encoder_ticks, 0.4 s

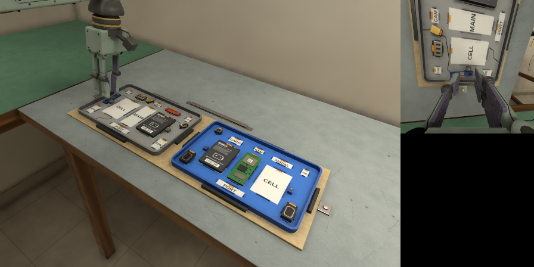R joints -57 105 92 83 73 100 78, 743 163 43, -17 4 -99, -96 23 17, 32. Torso joints 588. Camera 219 -205 381, 77 16 -62, 26 -96 7
1394,3244,3091,2987,2876,3186,2938,32,588

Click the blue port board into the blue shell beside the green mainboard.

1331,3233,3056,3076,2908,3089,2909,63,588
